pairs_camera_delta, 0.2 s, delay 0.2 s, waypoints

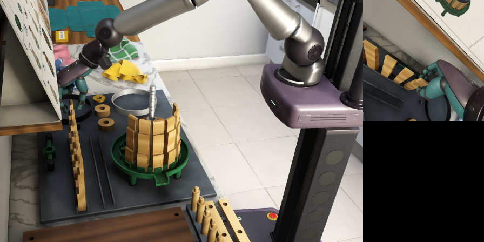R -309 -40 1213, -7 84 54, -95 11 -29, 21, tips 15 27 124, 24 63 125, 6 63 125, -10 40 66, -22 39 59. Base. Camera 791, 7 -84 -54

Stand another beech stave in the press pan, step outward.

position x=+1 y=+1 z=-2 grip=-8 thumb thumb_x=+0 thumb_y=+3 thumb_z=+0 index index_x=+0 index_y=-5 index_z=+0 middle middle_x=+0 middle_y=-5 middle_z=+0 ring ring_x=+0 ring_y=+0 ring_z=+0 little little_x=+1 little_y=-1 little_z=-1
